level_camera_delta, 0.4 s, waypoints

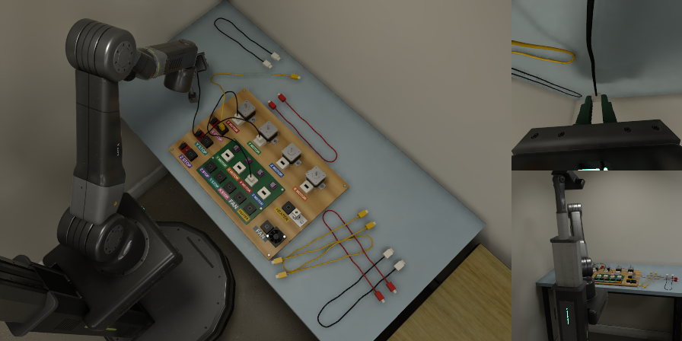R -282 1177 855, 1 67 74, -97 19 -16, 16. Base. Camera 1237, -7 93 37, 100 7 0

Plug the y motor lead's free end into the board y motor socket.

R514461457490475452484 B500500500
